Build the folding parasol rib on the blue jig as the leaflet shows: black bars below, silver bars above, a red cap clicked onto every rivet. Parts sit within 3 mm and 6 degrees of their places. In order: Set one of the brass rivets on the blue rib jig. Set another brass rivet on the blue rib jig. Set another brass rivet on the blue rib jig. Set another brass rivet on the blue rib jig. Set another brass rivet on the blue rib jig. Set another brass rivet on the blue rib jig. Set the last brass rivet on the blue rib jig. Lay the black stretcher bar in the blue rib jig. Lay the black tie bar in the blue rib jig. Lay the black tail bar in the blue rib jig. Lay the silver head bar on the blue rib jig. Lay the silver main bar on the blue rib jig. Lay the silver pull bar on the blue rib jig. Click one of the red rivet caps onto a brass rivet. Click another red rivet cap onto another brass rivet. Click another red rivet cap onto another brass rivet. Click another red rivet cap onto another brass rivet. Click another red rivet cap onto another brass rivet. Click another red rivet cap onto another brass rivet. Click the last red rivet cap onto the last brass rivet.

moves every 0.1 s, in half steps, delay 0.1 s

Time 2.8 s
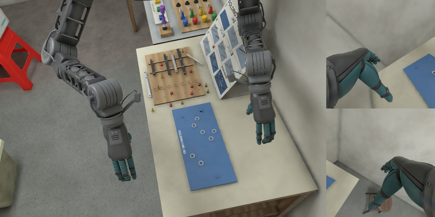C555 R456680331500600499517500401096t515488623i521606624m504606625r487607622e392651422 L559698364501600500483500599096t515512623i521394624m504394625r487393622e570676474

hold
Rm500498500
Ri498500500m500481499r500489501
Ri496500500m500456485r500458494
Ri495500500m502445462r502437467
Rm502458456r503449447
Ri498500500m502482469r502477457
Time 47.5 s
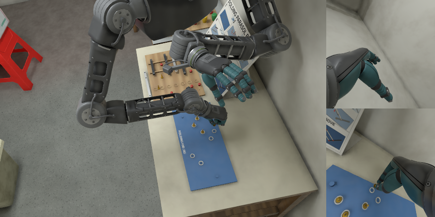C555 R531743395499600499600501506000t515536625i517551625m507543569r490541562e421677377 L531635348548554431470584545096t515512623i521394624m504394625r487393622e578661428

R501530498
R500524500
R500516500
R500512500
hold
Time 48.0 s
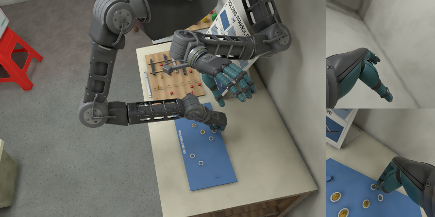C555 R531750394499600499600501506000t515536625i517551625m507543569r490541562e422678378 L531635348548554431470584545096t515512623i521394624m504394625r487393622e578661428

R499502502
hold
hold
R500504500
R500508500
R502510501
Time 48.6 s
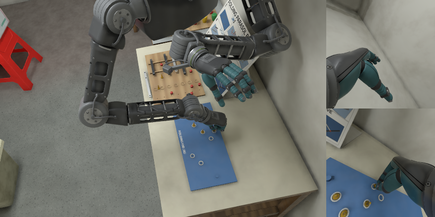C555 R531750394499600499600501506000t515536625i517551625m507543569r490541562e422678378 L531635348548554431470584545096t515512623i521394624m504394625r487393622e578661428

R502512501
R500510500
R500506500t501505499
Rt500502500
R500502500t500499500i500501500
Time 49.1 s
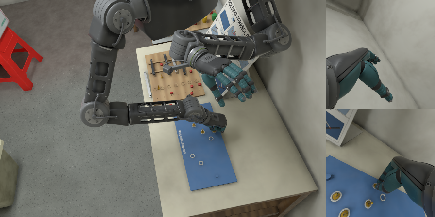C555 R531753394499600499600501506000t515536625i517551625m507543569r490541562e422679379 L531635348548554431470584545096t515512623i521394624m504394625r487393622e578661428

Rt500497499i499504501
Rt500496499i499506501
Rt501492499i498517501m500500502r500500502
Rt500495500i497517501m500500504r500500503
Rt500501500i499508499
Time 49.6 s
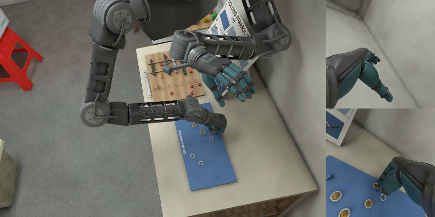C555 R531753394499600499600501506005t515530624i516556627m507543570r490541562e422679379 L531635348548554431470584545096t515512623i521394624m504394625r487393622e578661428

Rt500504500i500500499r500500502
Rt500504500m499500501
R500498500i500498500
R500486500
R500472500
